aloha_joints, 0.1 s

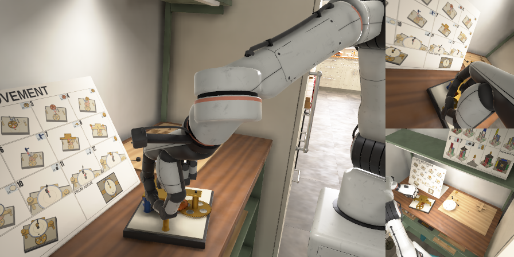R joints -64 24 88 -69 95 86, 454 462 63, 6 -3 -100, 79 -61 6, 0, tips 28 59 151, 29 75 155, 9 64 89, -15 61 80, -31 60 72. Torso joints 393. Camera 187 929 390, 40 -87 -29, -90 -43 7
[-1.123, 0.415, 1.538, -1.211, 1.663, 1.494, 0.00, 0.028, 0.059, 0.151, 0.029, 0.075, 0.155, 0.009, 0.064, 0.089, -0.015, 0.061, 0.080, -0.031, 0.060, 0.072, 0.393]

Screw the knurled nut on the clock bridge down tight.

[-1.125, 0.426, 1.526, -1.213, 1.691, 1.490, 0.00, 0.026, 0.068, 0.147, 0.029, 0.063, 0.148, 0.009, 0.064, 0.090, -0.015, 0.062, 0.079, -0.030, 0.059, 0.072, 0.392]
